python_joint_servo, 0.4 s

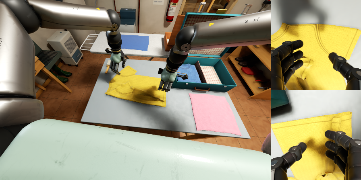R joints 118 26 -121 114 -64 15 2, 480 -122 96, 0 0 -100, -99 13 0, 36, tips 0 -28 144, 23 26 146, 0 26 146, -23 26 146. L joints 112 28 -120 90 -71 19 -59, 585 190 96, 0 0 -100, 87 -49 0, 51, tips 0 35 145, 23 -33 147, 0 -33 147, -23 -33 147. Torso joints 705. Base. Head 8 58. Camera 125 12 577, 52 7 -85, 14 -99 0
right.servo_j([2.053, 0.461, -2.112, 1.982, -1.113, 0.269, 0.028])
right.gripper.move(0.036)
right.move_thumb(0.000, -0.028, 0.144)
right.move_index(0.023, 0.026, 0.146)
right.move_middle(0.000, 0.026, 0.146)
right.move_ring(-0.023, 0.026, 0.146)
left.servo_j([1.948, 0.486, -2.094, 1.567, -1.233, 0.326, -1.033])
left.gripper.move(0.051)
left.move_thumb(0.000, 0.035, 0.145)
left.move_index(0.023, -0.033, 0.147)
left.move_middle(0.000, -0.033, 0.147)
left.move_ring(-0.023, -0.033, 0.147)
torso.move(0.705)
base.move(0.000, 0.000, 0.000)
head.move(0.140, 1.013)

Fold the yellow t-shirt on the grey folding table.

right.servo_j([2.058, 0.472, -2.111, 1.997, -1.113, 0.264, 0.032])
right.move_index(0.023, 0.027, 0.146)
right.move_middle(0.000, 0.027, 0.146)
right.move_ring(-0.023, 0.027, 0.146)
left.servo_j([1.953, 0.487, -2.090, 1.583, -1.236, 0.320, -1.020])
left.gripper.move(0.050)
base.move(0.040, 0.057, -0.081)
